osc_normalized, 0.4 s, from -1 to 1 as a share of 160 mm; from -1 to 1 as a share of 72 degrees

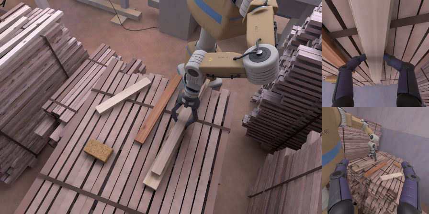R 270 -73 1342, 8 99 -7, 98 -7 18, 126, tips 0 -74 146, 0 74 147. L 346 472 1047, 28 29 -92, -71 71 0, 34, tips 0 25 146, 0 -26 146. Camera 568 850 1874, -16 -49 -85, -95 31 0

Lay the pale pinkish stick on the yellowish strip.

[0.000, 0.000, 0.000, 0.000, 0.000, 0.000, -1.00, 0.000, 0.000, 0.000, 0.000, 0.000, 0.000, -0.019, -0.037, 0.102, 0.000, 0.000, 0.000, 0.02, 0.000, 0.173, 0.016, 0.000, -0.190, 0.022]
